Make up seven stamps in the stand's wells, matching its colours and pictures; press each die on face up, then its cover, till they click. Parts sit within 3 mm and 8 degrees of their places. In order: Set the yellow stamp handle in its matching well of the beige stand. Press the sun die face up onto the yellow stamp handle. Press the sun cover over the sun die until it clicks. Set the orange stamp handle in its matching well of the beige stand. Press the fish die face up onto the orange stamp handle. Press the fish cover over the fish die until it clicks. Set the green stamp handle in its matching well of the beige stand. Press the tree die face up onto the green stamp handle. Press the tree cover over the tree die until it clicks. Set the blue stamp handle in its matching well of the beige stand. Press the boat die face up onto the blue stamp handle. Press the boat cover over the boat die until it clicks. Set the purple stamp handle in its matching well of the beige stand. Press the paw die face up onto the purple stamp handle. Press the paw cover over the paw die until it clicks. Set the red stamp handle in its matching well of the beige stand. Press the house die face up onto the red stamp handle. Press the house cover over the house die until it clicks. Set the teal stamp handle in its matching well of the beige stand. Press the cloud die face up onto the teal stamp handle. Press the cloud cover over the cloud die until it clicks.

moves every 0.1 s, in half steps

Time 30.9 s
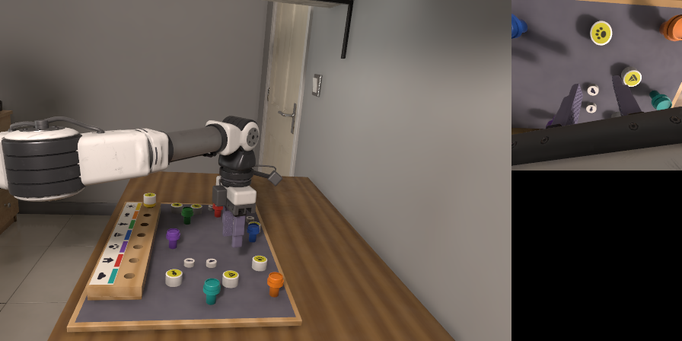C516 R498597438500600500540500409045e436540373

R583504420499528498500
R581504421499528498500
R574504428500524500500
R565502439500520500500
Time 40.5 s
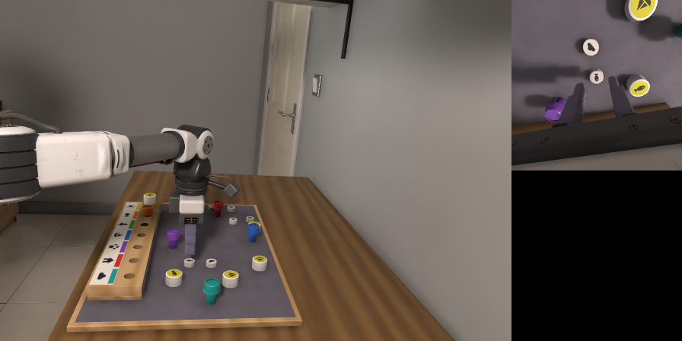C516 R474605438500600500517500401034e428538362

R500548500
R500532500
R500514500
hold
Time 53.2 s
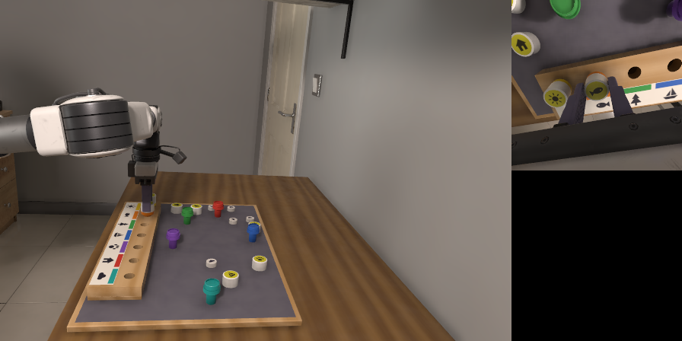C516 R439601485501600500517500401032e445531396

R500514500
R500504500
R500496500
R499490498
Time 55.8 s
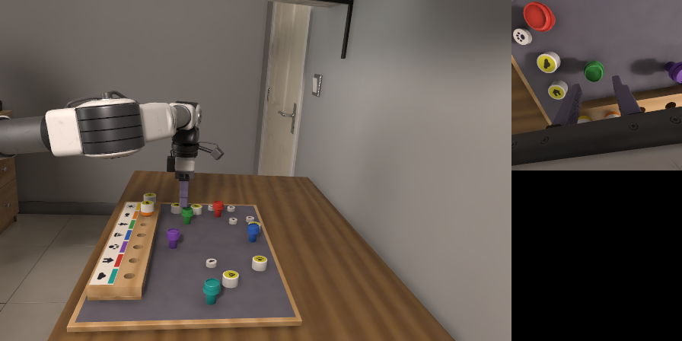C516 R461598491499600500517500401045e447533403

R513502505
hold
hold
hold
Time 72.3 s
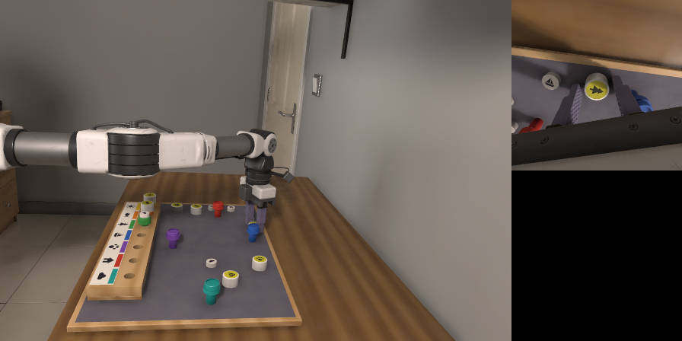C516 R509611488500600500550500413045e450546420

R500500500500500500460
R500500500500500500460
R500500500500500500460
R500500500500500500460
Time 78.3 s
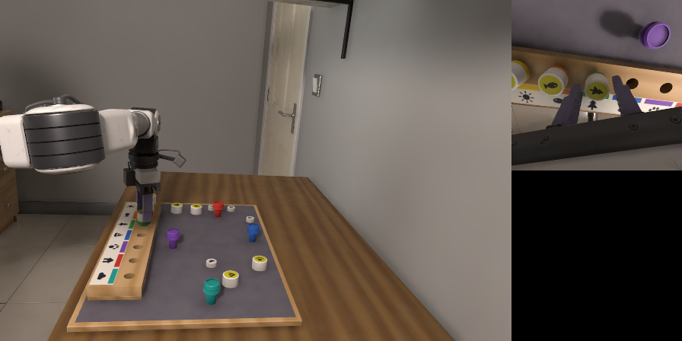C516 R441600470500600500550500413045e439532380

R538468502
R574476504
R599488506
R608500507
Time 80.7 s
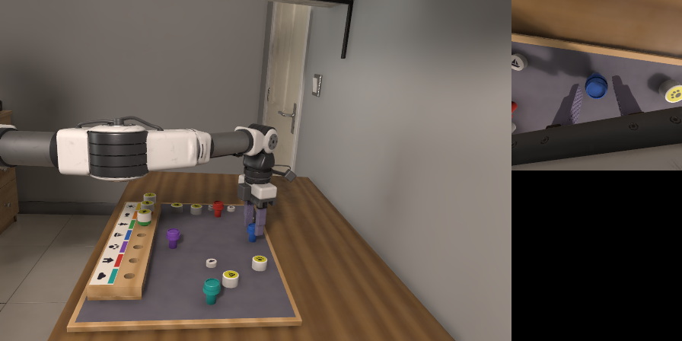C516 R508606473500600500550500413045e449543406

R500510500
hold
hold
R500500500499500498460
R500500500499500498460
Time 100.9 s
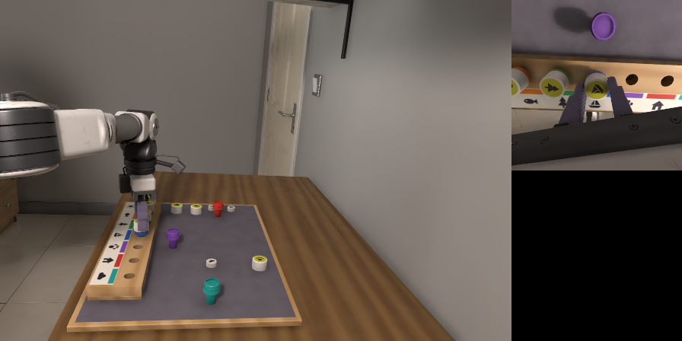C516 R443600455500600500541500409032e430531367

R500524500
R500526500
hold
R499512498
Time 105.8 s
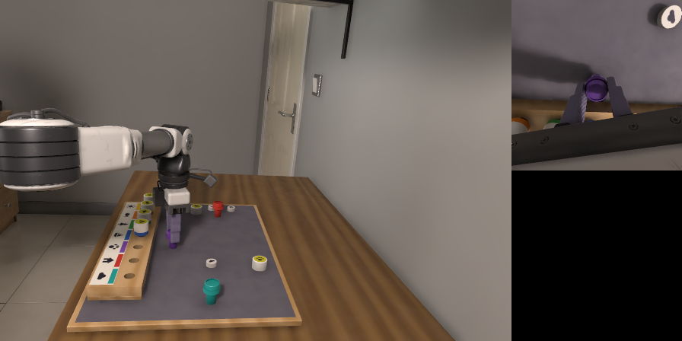C516 R461607457500600500541500409030e435536372

R499478498
R495456496
R490430490
R474422474
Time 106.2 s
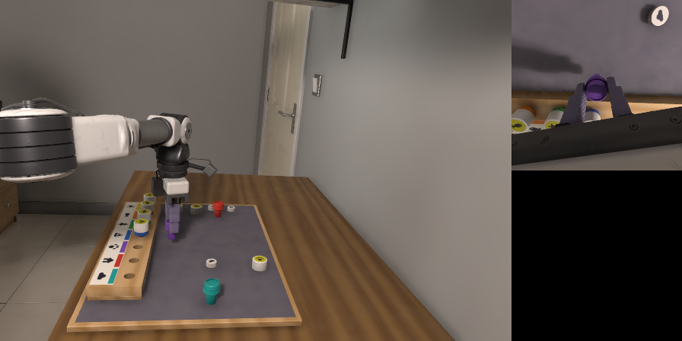C516 R461601456500600500541500409030e433532371

R455432453
R442458443
R441482441
R451496451
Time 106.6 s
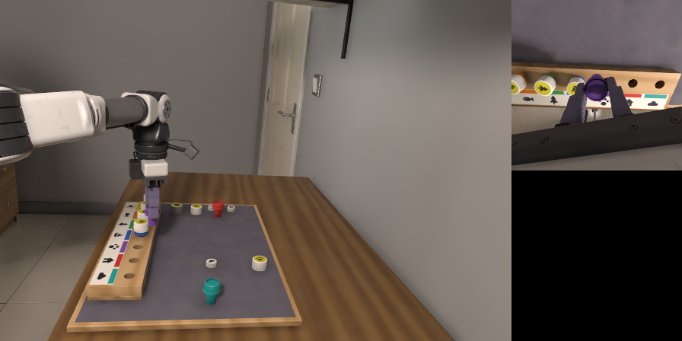C516 R450588446501600500541500409030e423527360

R467500467
R483500483
R493502493
hold
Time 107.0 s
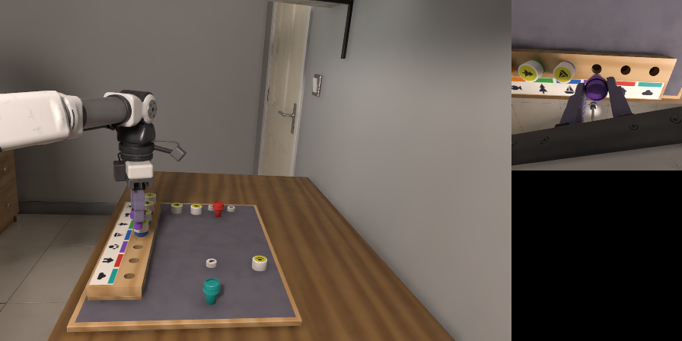C516 R445588441500600500541500409030e418527355

hold
hold
R501522502
R501542502
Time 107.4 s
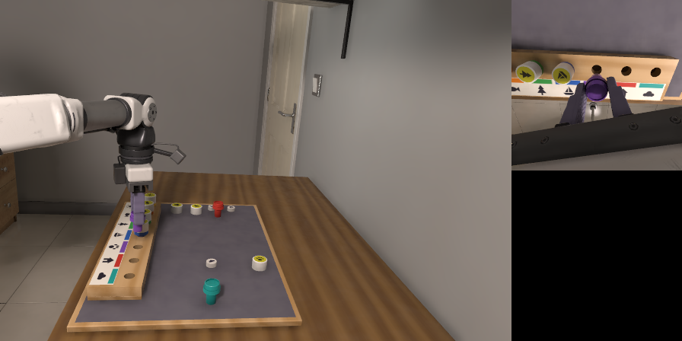C516 R445591441500600500541500409030e419528356

R501552502
R502546499
R500534500
R500524500
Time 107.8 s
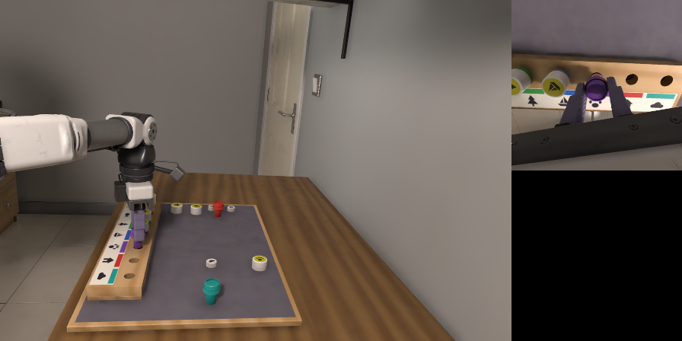C516 R445600442500600500541500409030e420532356

R500522500
R500526500
R500522500
R500514500
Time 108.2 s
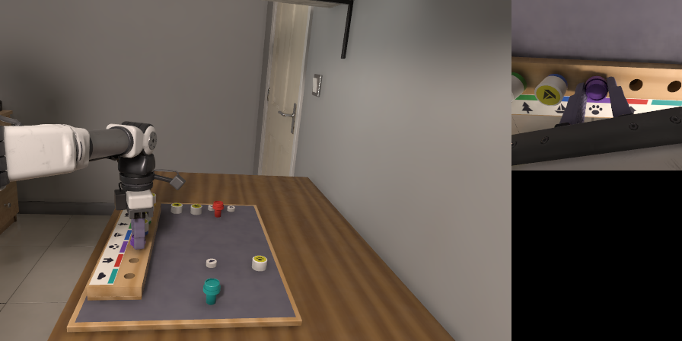C516 R445604442500600500541500409030e421535356

R502506499
R500502500
hold
hold
R500502500500500500514
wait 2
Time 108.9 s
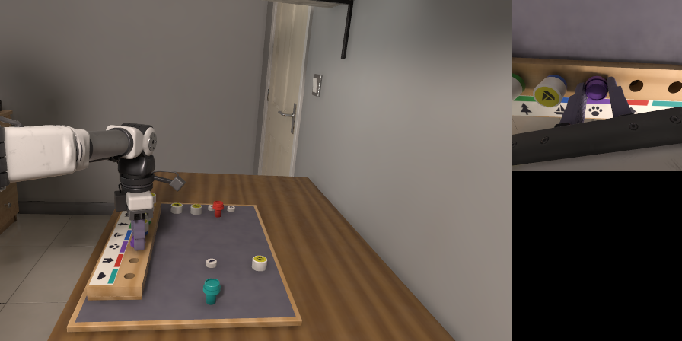C516 R445605442501600500541500409030e421535356

hold
hold
hold
R500492500
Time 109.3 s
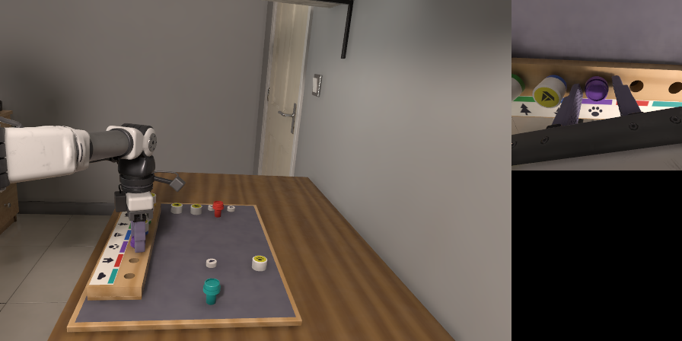C516 R445605442500600500541500409044e421535356

R501478502
R506460515500504500491
R514446537500510500500
R525452563500516500500e543466558
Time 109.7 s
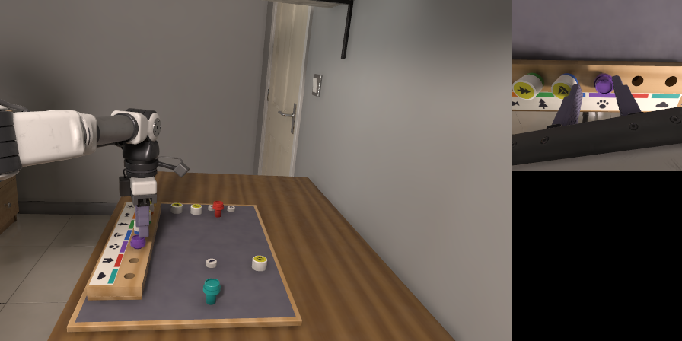C516 R447596446501600500537500407039e423531358

R534476586500522500500
R538496598501526502500
R540504602501526502500
R540506602502526499500
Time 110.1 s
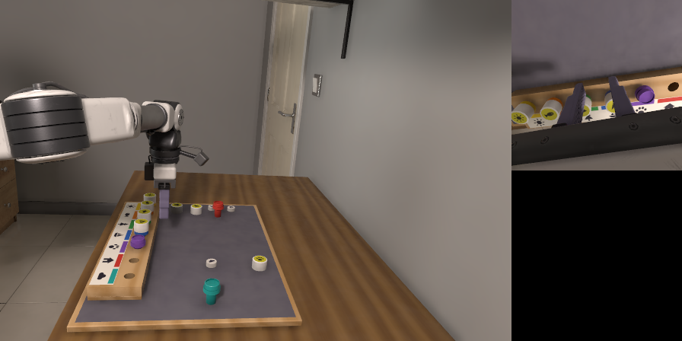C516 R454595463499600500522500402035e435528376

R540508602502526499500
R540508602502526499500
R540508602502526499500
R540506602502526499500
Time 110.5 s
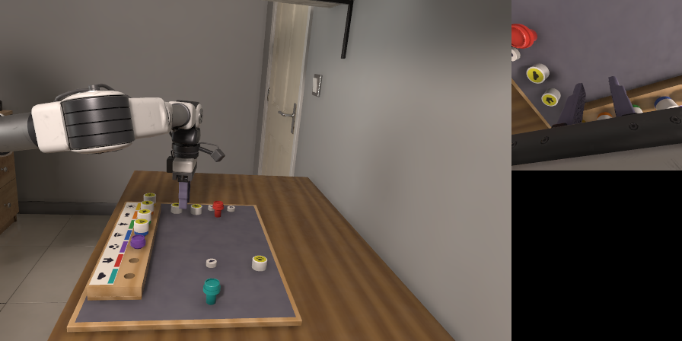C516 R463597484500600500504500400035e445529396

R539508600502524499500
R539508600502524499500
R541508600502526499500
R540506594502524499500
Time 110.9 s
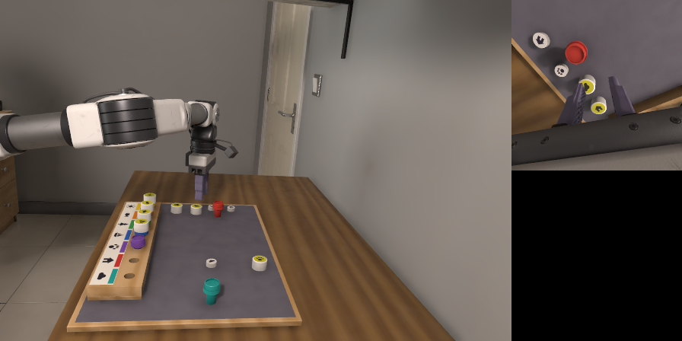C516 R472598507499600500483500401035e449532418

R534506583500522500500
R526506565499516498500
R518504543500512497500
R511502522
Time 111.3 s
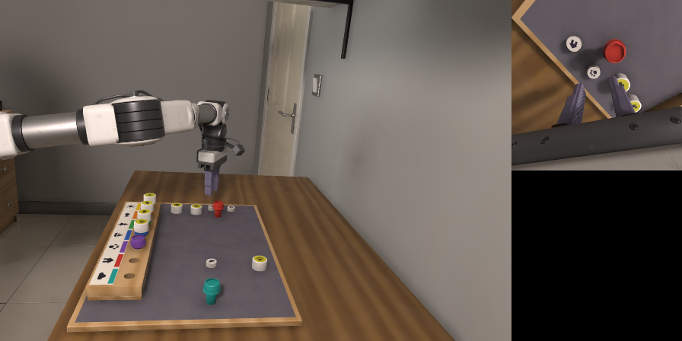C516 R477599519500600500473500404035e448534433

R506500508502502499500
hold
hold
hold
R502514499
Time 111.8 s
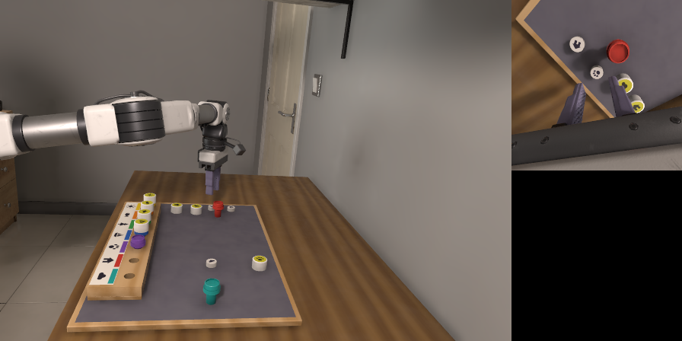C516 R478599519500600500473500404035e448535434

R502530499
R502548499
R500556500
R500550500
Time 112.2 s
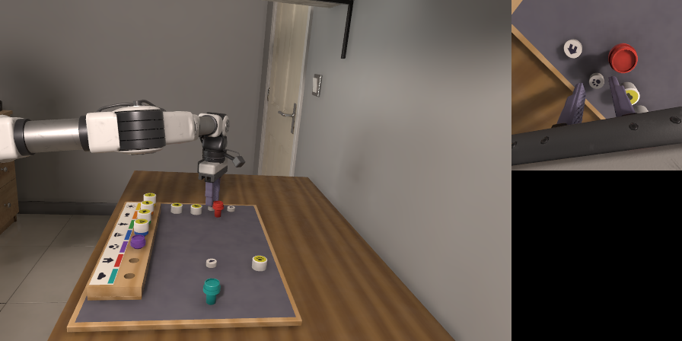C516 R478608519500600500473500404035e449539435

R500534500
R501514502
hold
R500500500
R499500498500500500465
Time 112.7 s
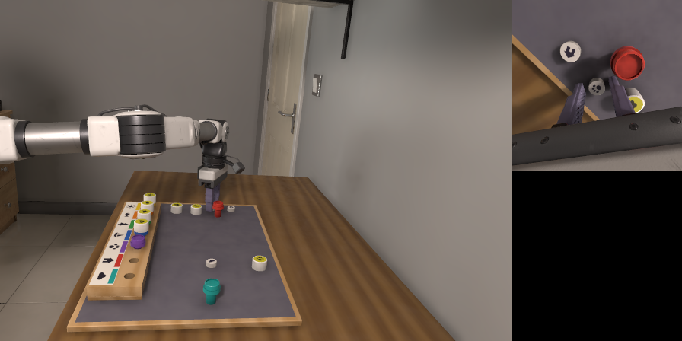C516 R478612519500600500473500404035e449541435

hold
hold
hold
hold
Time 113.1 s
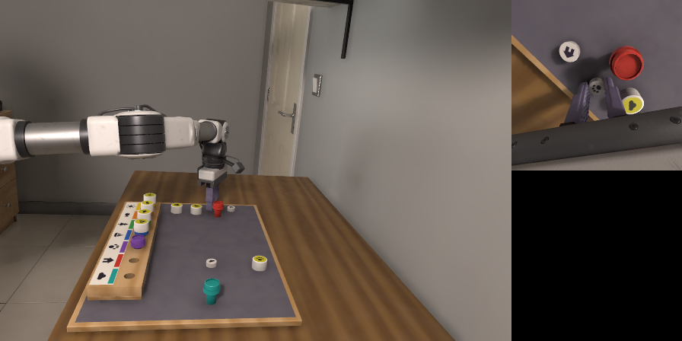C516 R478612519500600500473500404022e449541435

hold
R500498500
R500484500
R498466497
R492442481
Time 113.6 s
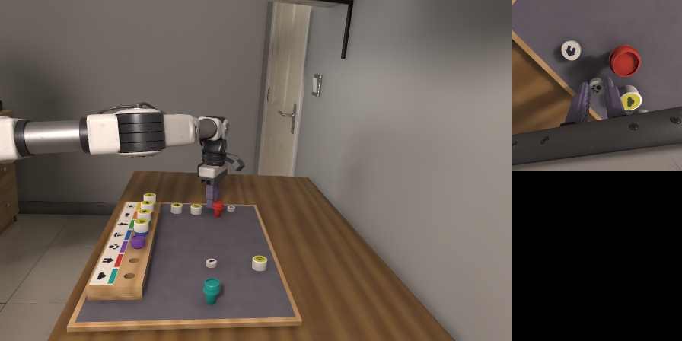C516 R478609519500600500473500404021e449540434

R485426462
R477428436
R466446417
R461470403
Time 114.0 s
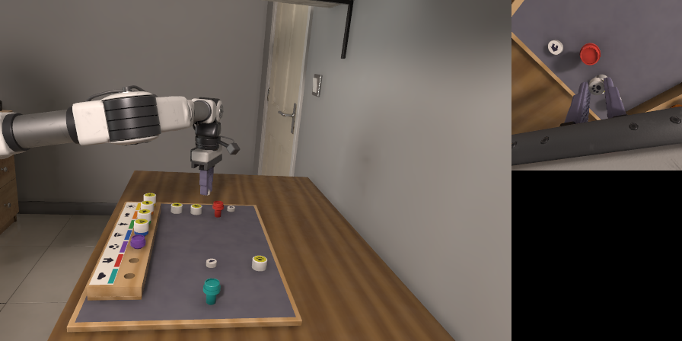C516 R474597510501600500473501404021e448531421

R459486397
R458496395
R458500395
R458502395
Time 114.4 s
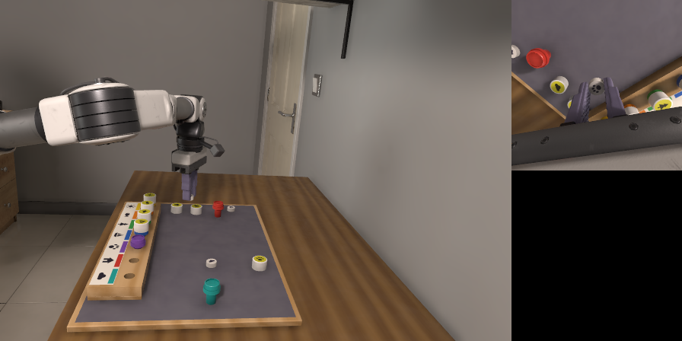C516 R464593487501600501473501404021e445527399

R459502394
R458502392
R458500395
R458502395
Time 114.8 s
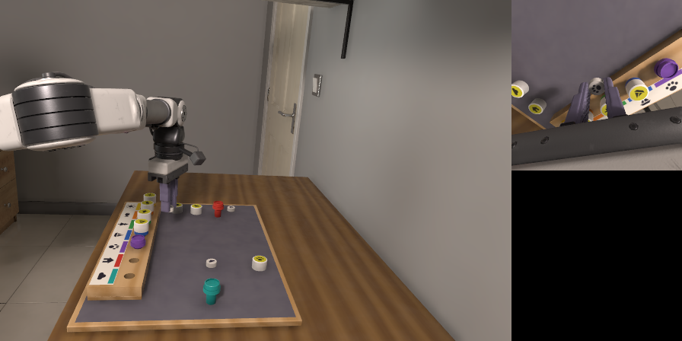C516 R455593465501600501473501404021e435525378

R459502397
R463502406
R468500420
R477500443
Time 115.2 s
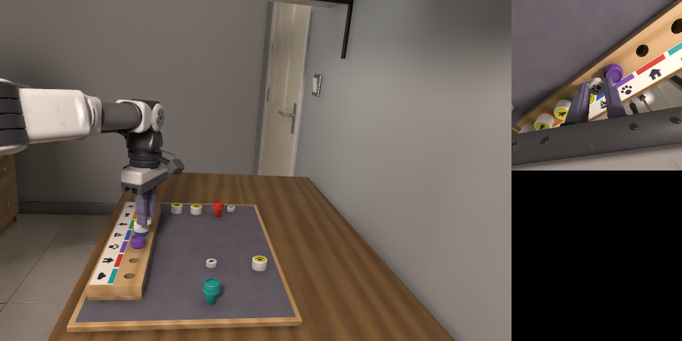C516 R447593446501600501473501404021e422525360

R486502463498500501500
R496500483
R499500496
R500500500
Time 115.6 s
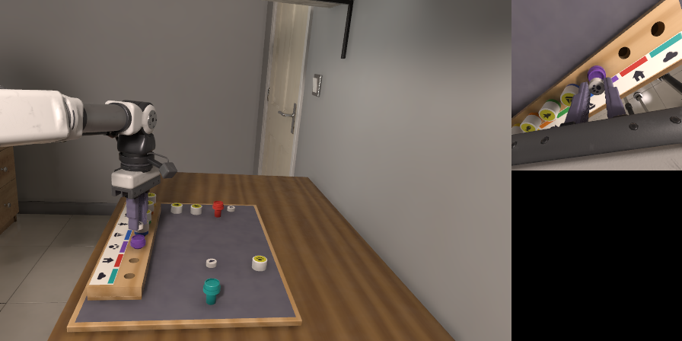C516 R445593441500600500473500404021e418525356

hold
R500504500
R501518502
R501534502
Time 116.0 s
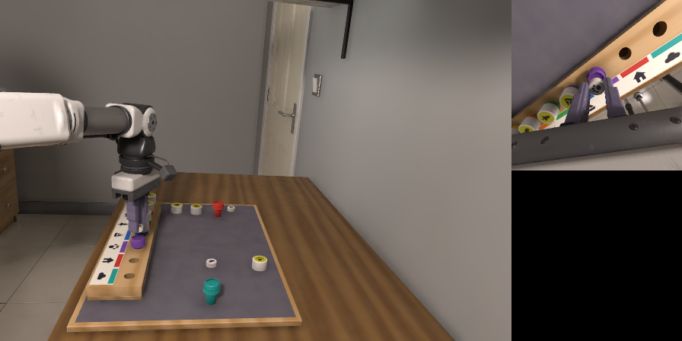C516 R445596442500600500473500404021e418526356

R501532502
R500522500
R499516498
R500516500
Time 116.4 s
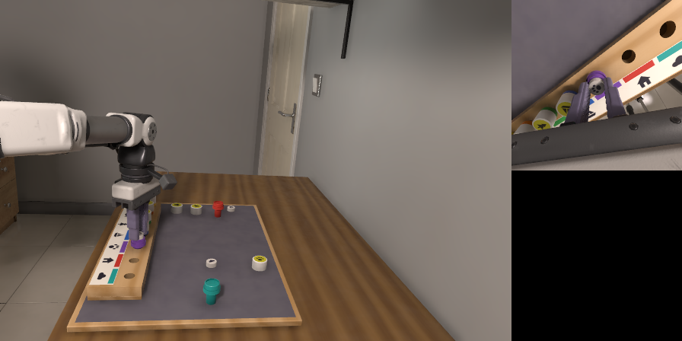C516 R445599442501600500473501404021e419528356

R500520500
R500524500
R499524498
R499522498
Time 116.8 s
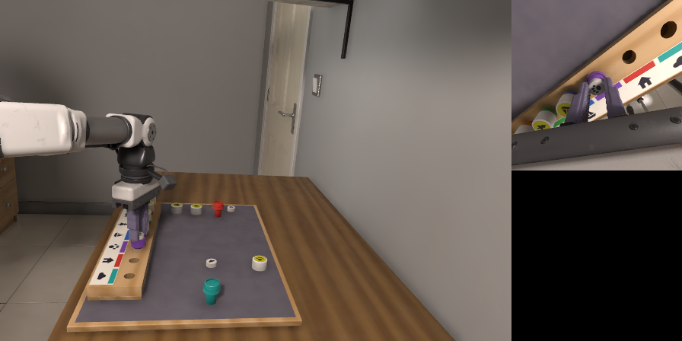C516 R445600442501600500473501404021e420528357

R499514498
R499506498
R499500498
R499492498
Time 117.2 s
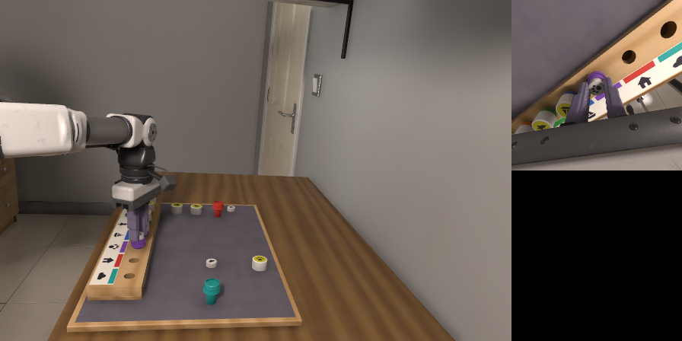C516 R445600442501600500473500404021e419528356

hold
R500494500
hold
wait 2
R500504500
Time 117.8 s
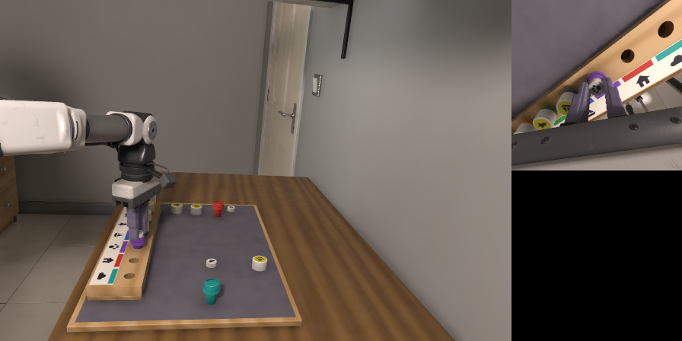C516 R445599441500600500473500404021e419527356

R500508500500500500514
hold
hold
hold
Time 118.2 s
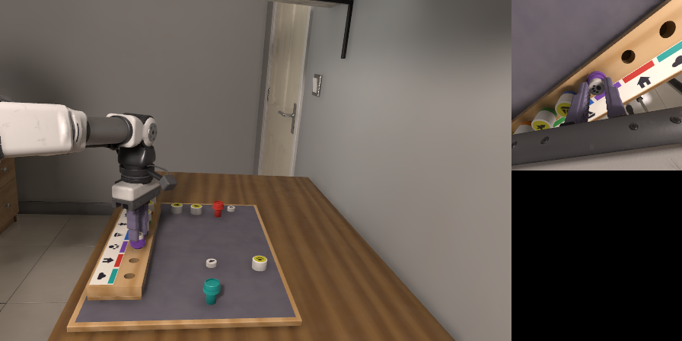C516 R445600441500600500473500404028e419528356

hold
hold
R503500500500500500510
R510492500
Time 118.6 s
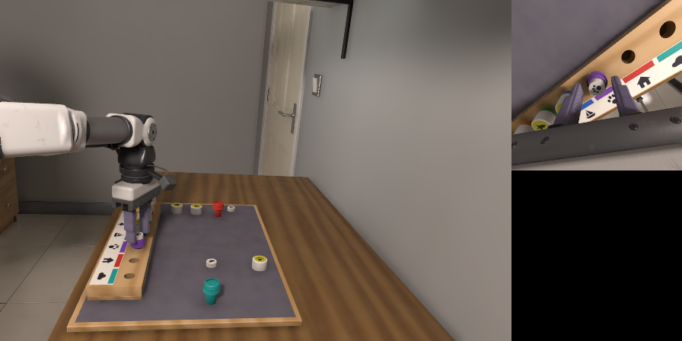C516 R445600441500600500473500404045e419528356

R523484501
R553480502
R580484502
R599492501
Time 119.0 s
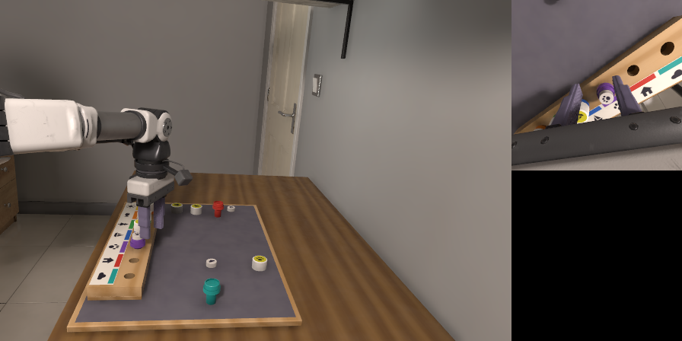C516 R455596442500600500473500404045e422527359

R606496501
R609498502
R609500502
R609504502
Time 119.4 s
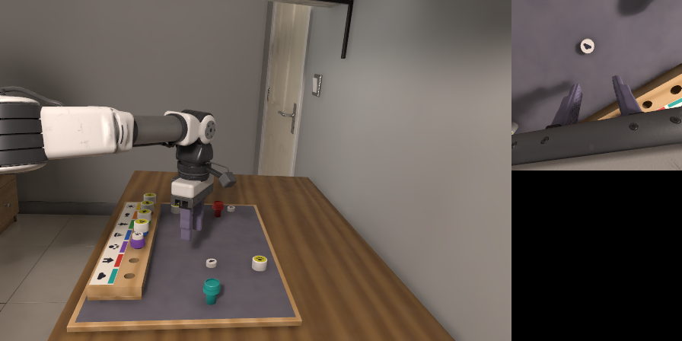C516 R474596441499600500473500404045e429530366

R609506502
R607510503
R606510504
R596510504
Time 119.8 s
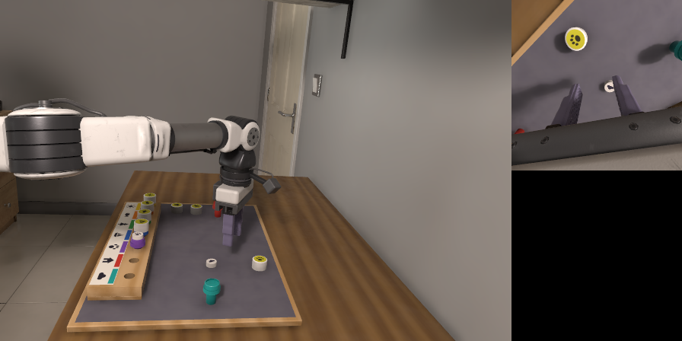C516 R499598442499600500473500404045e437534376

R582510501
R559506500
R537504501
hold
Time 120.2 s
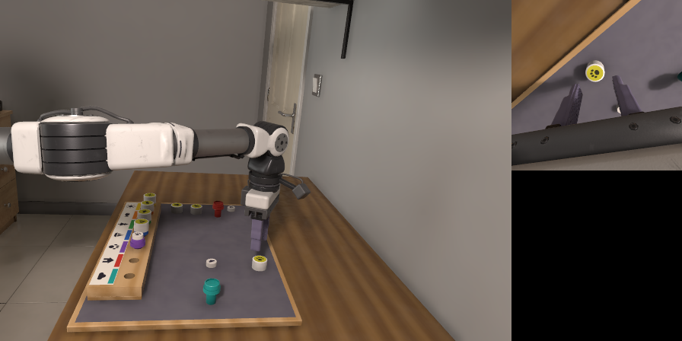C516 R511599441499600500473500404045e442537385

hold
R502500499
hold
hold
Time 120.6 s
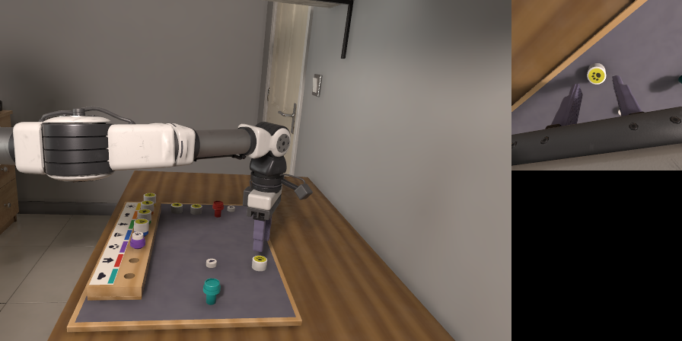C516 R512599441500600500473500404045e442537385

R500512500
R500526500
R500546500
R500554500
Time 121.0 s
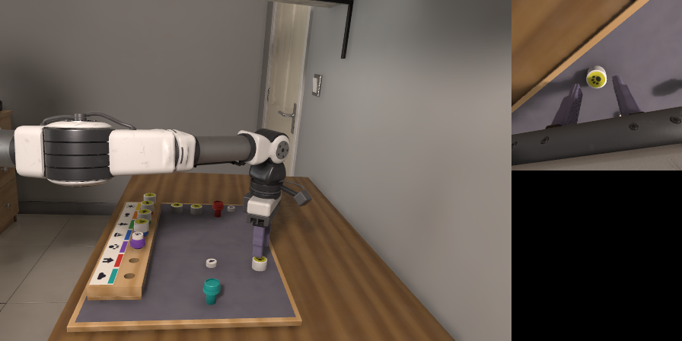C516 R512604441500600500473500404045e442539385

R500546500
R500530500
R500514500
hold
